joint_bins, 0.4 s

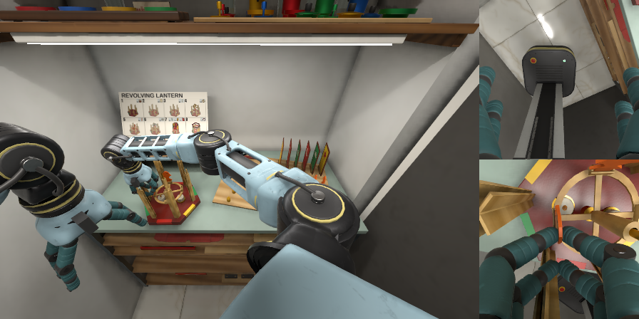R joints 82 29 -89 52 -102 83 -21, 625 -285 940, 6 -14 -99, -71 -71 6, 0, tips 18 -7 131, 19 8 132, -19 5 130, -19 -7 130. L joints 99 2 -82 84 -81 99 -6, 404 -80 1114, 0 0 -100, 0 -100 0, 112, tips 19 66 131, 19 -66 131, -19 -66 131, -19 66 131. Torso joints 747. Base. Head -60 39. Camera 98 -76 1458, 39 -67 -63, -86 -50 0

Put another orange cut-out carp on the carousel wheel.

128 128 128 128 128 128 128 25 128 123 128 128 133 128 128 133 128 128 124 128 128 128 128 128 128 128 128 255 128 128 128 128 128 128 128 128 128 128 128 128 128 128 128 128 128 128
